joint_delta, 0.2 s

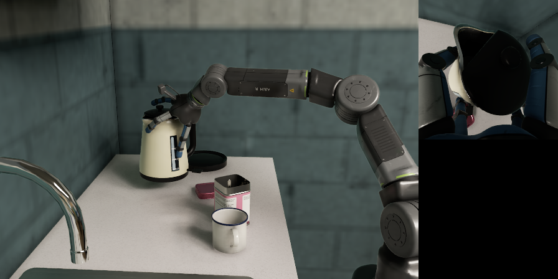R joints -130 -41 -113 71 120 -44 -51, 742 -147 204, 75 -14 -65, -28 -95 -11, 118, tips 0 -65 147, 90 0 145, 0 68 147, -97 1 142. Camera 65 935 555, 42 -86 -29, -90 -44 0

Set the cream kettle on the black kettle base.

R511489483464496486492485t500527498i500500500m508460495r496499497
